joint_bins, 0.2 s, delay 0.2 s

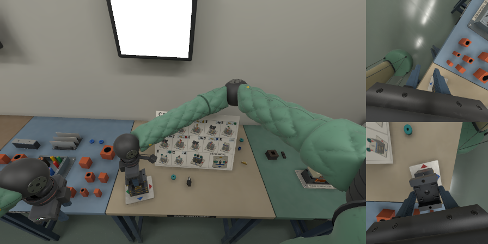R joints 74 33 -94 112 -108 84 20, 649 -20 1009, 0 0 -100, -87 49 0, 58. L joints 97 53 -111 121 -95 74 -51, 648 222 1102, 0 0 -100, 87 -50 0, 33. Torso joints 875. Base. Camera 274 112 1681, 49 -54 -69, -70 -71 5

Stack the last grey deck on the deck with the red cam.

127 127 124 126 126 124 128 119 128 128 128 128 128 128 128 77 128 128 128 128
